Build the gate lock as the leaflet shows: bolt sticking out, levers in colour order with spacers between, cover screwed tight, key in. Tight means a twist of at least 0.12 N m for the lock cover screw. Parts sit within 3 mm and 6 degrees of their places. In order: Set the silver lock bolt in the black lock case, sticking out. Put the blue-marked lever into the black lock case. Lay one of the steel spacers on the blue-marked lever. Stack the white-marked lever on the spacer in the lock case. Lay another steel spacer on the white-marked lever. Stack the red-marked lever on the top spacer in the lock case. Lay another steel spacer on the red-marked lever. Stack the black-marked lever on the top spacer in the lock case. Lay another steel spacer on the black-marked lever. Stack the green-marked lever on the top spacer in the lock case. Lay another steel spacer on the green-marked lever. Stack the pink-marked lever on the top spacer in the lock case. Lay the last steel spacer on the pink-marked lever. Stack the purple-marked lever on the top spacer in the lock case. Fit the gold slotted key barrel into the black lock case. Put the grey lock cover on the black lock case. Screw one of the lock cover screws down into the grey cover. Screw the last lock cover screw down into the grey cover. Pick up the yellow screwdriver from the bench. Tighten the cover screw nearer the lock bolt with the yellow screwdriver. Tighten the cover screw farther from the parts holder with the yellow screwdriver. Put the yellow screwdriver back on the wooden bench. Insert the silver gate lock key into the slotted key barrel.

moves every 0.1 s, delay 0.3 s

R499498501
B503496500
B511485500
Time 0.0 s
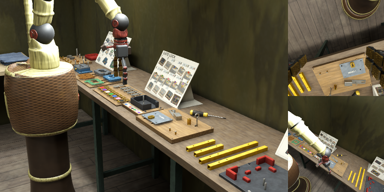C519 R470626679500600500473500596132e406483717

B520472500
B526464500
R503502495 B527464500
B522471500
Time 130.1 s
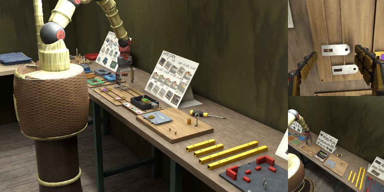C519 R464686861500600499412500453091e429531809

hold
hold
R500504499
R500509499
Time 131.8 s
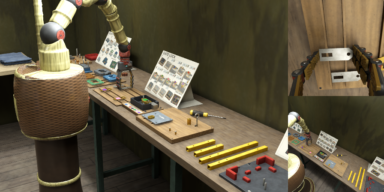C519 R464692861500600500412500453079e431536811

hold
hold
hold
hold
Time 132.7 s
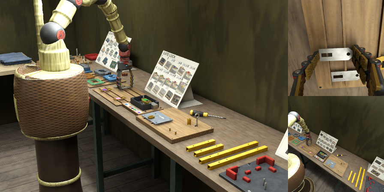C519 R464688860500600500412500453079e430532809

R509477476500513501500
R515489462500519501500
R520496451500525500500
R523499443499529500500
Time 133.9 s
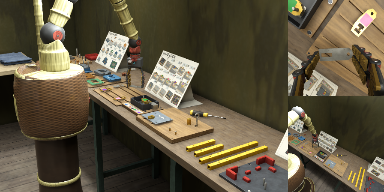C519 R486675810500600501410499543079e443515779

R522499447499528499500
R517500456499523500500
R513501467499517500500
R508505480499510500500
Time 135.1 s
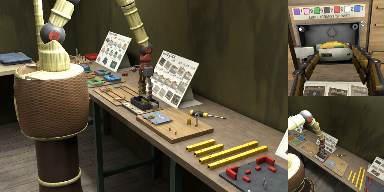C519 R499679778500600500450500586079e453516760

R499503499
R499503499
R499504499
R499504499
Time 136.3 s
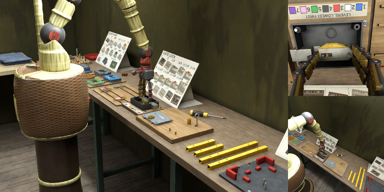C519 R499683778500600500450500586080e455520761

R499498499
hold
hold
hold
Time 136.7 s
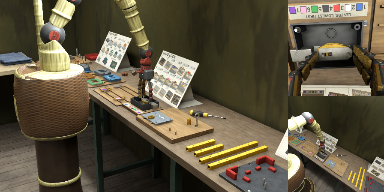C519 R500683778500600500450500586085e455520761

hold
R499491499
R498483499500499500509
R495477502500495500500
R489479505500490500500
R481486512500480500500
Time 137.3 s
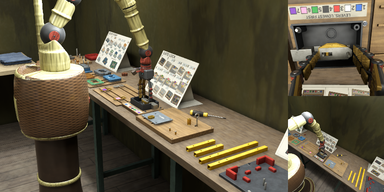C519 R500680778500600500449500586084e454517760

R472494518500471500500
R466498523500464500500
R462499525500461500500
R461498526500459500500
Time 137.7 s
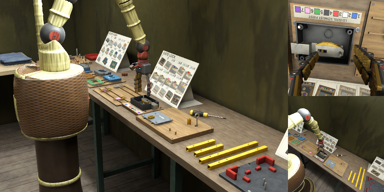C519 R493675783500600500429500570091e448512763

R459498525500458501500
R460498525501458501500
R461499525501459501500
R463500524501461500500
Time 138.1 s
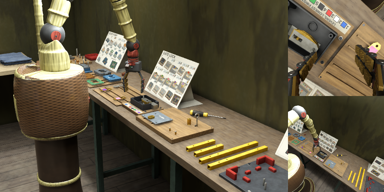C519 R477675793500600499402501520093e440510771

R467503522501465500500
R474514516500473501500
R482524510500482501500
R491527505501490501500
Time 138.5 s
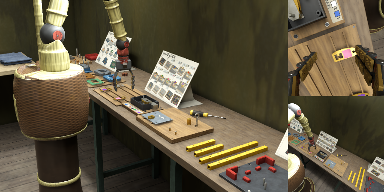C519 R462676804501600500406501466093e432509778

R496521501
R499511499
hold
hold
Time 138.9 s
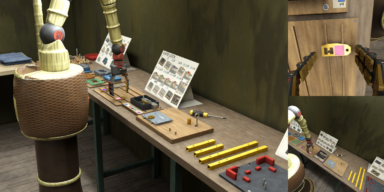C519 R458686807500600500414500450093e434516784

hold
hold
hold
hold
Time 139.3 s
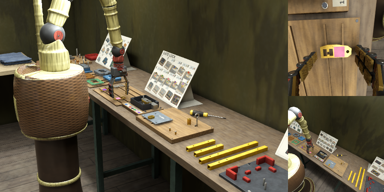C519 R457687807500600500413500450093e434517785

R500498499
R500498499
hold
hold
R499504499
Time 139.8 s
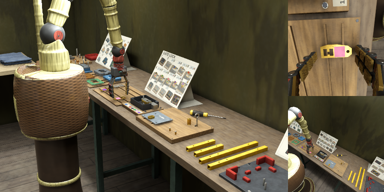C519 R457687807500600500413500450093e434517785

R499509499
R499512499
R499510499
hold
R499501498
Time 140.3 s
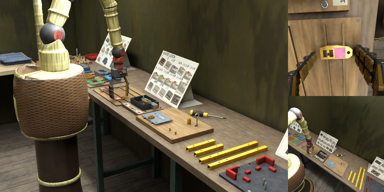C519 R457690807500600500413500450093e436520786

Re506500508
R499499499500500500477
hold
hold
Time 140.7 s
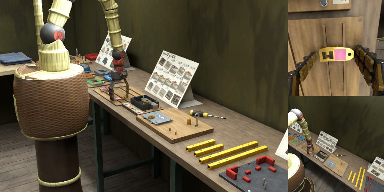C519 R457692807500600500413500450093e437521787

hold
hold
hold
hold
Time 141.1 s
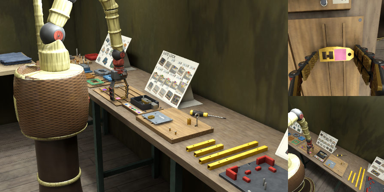C519 R457692807499600500413500450082e437521787

hold
hold
hold
R499488498
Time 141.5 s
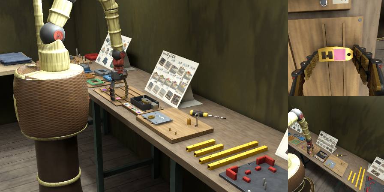C519 R457692807499600500413500450081e437521787

R499477498
R500465498
R501462497500502500500
R508468494500508500500
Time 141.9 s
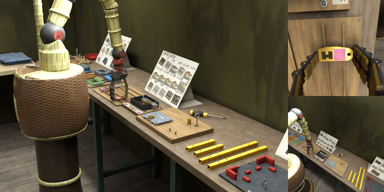C519 R457689807500600500413500450081e437520787

R514478488499516500500
R523489482499525500500
R530495479500531500500
R533499476500535500500
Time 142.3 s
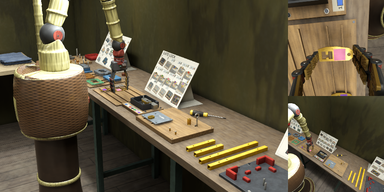C519 R460676805500600500408500460081e432509779

R533499475500536500500
R533499475499536499500
R532499476499535499500
R533498476500535499500
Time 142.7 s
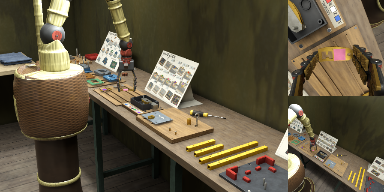C519 R473675796499600501400499506081e439509772

R533499475500536500500
R533499475500535500500
R531499477499533500500
R526499481499529499500
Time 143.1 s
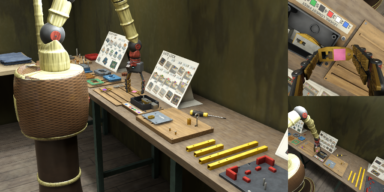C519 R487675787500600501416499554081e446511765

R520500485499523499500
R511505490500514499500
R506508494500507499500
R501506497
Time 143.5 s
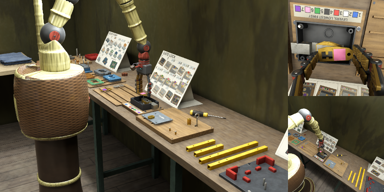C519 R498676779499600500444500583081e452514761

hold
hold
hold
hold
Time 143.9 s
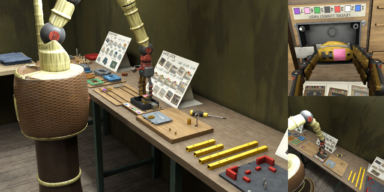C519 R500679778500600500450500586081e454516760

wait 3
R498500499
R498501498
R498503498
R499503499
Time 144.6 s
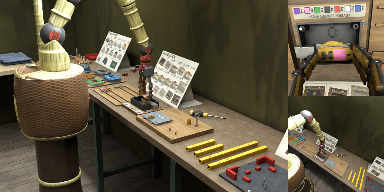C519 R500679778500600500449500586081e454516760

R499504499
R499504499
R499504499
R499504499
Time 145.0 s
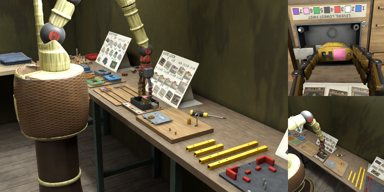C519 R500680778500600500450500586081e454517760

R499503499500500500510
R499501499500500500505
hold
hold
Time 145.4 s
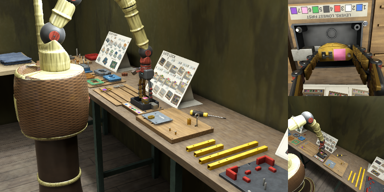C519 R499683778500600500450500586081e456519761

hold
hold
hold
hold
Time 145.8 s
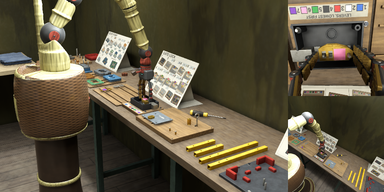C519 R499683777500600500450500586090e456519761

hold
hold
R499491499
R498483500500500500505
R496478505500497500500
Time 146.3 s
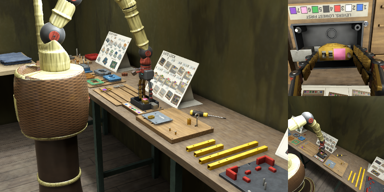C519 R499683778500600500449500586086e456519761

R492480512500494500500
R486486524500488500500
R481492536500482500500
R475497547500477501500
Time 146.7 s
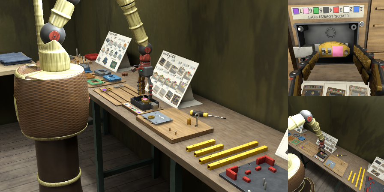C519 R498677780500600500446500584087e452514761

R472499553500474501500
R470499556501473500500
R470498556501473500500
R470497555501473500500
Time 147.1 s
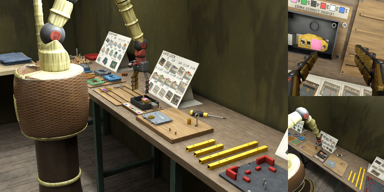C519 R489675798500600499424500565091e446513772

R470498555501472501500
R470498556501472501500
R471498556501473501500
R470498555501473500500
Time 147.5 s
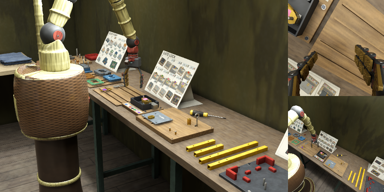C519 R478675818501600499407501536091e439514782

R470498555501473500500
R470498555501472501500
R471498555502473501500
R473500550502475501500
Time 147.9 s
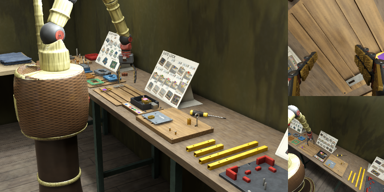C519 R465675844501600499400500493091e429518798

R477503544501479500500
R482514533501484500500
R488524522501489500500
R494526510501494500500
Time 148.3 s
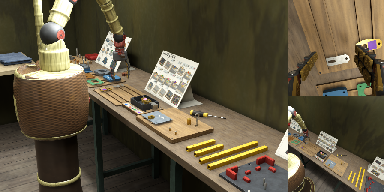C519 R454676865500600499409500459091e422523809

R498519503
R499509499
hold
R499498499501500500500
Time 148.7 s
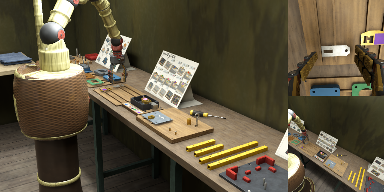C519 R451686872500600499414500449091e421532815

R499498499
hold
R500500499501500498500
R499504500504500493500
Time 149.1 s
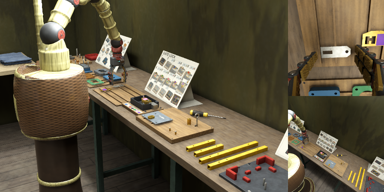C519 R451687871500600500414500449091e421532815

R498507499505500492500
R497510499503500494500
R501508500
R503505501
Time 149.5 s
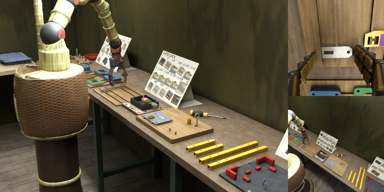C519 R451689872507600504414508449091e419532815

R506500502500500501500
R506498502499500503500
R505499502498500505500
R503500501497500507500
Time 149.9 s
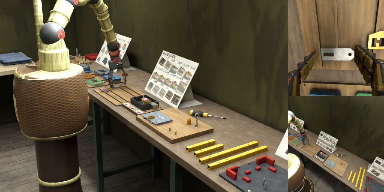C519 R452692873508600505414510450091e420535816

R501500500497500506500
hold
hold
hold
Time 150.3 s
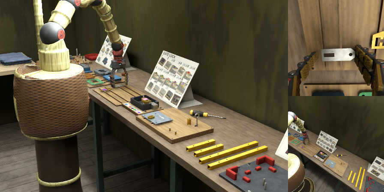C519 R454692873500600501414501449091e423538817

R499498498500500500477
R499498499
hold
hold
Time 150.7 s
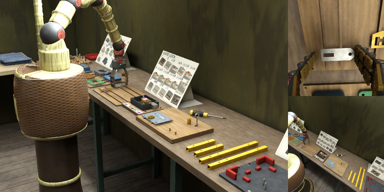C519 R454692873500600500414500449091e423538817

hold
hold
hold
hold
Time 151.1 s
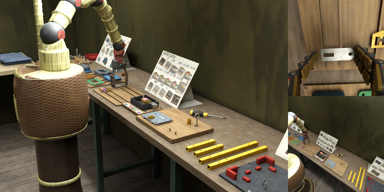C519 R454692874500600500414500449083e423538817

hold
hold
hold
hold
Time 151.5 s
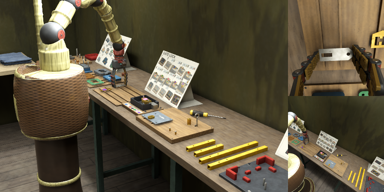C519 R454692874500600500414500449079e423538817

R499488498
R500476498
R500464498
R501461495500502500500
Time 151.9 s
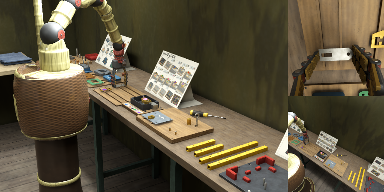C519 R454691873500600500414500449079e423537817

R505467486500506500500
R511477474499511500500
R518489459499518501500
R524495450500523500500
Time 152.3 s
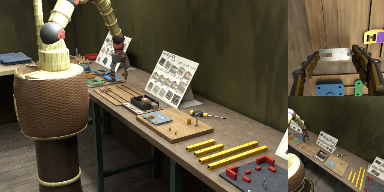C519 R455677872500600501412501452079e422526812

R527499443500527500500
R527499440499528500500
R527499439499528500500
R527499440499528500500
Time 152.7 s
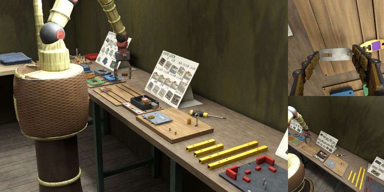C519 R462675856500600501403500476079e426521805

R527499440499528499500
R527499440499528499500
R527499439499528500500
R528499439499528500500
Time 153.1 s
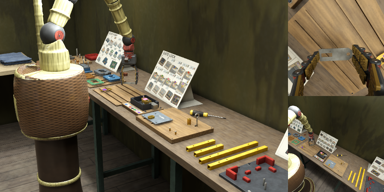C519 R474675832499600501401499516079e434517792

R529499439499528500500
R528499440499528499500
R527498442499527499500
R524499446499525500500
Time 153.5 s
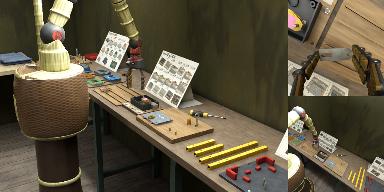C519 R487676805499600501418499557079e444514776

R520500455499521500500
R515501465499516500500
R509505479499509499500
R504508489499504499500
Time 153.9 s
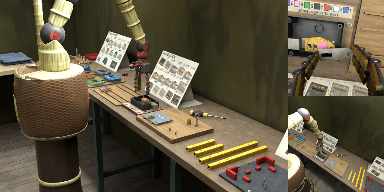C519 R496676785499600501440499580079e449514765

R501506496
hold
hold
hold
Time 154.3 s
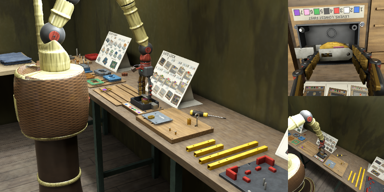C519 R499679777500600500450500587079e453516760

Re509502502
R500501499
R500503500
R499504500
